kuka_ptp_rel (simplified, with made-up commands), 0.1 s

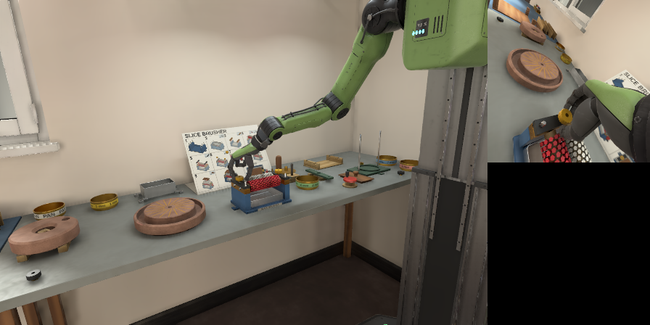R joints -10 39 93 -57 58, 426 -475 127, 4 -12 -99, 73 -67 12, 32, tips 16 23 124, 24 71 125, 7 70 125, -10 40 65. Torso joints 893. Base. Camera 829 452 438, -40 -88 -25, -90 42 -5

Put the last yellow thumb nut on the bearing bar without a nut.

PTP_REL {A1 -0.23, A2 0.17, A3 0.15, A4 0.08, A5 0.26}
GRIP(31.1)
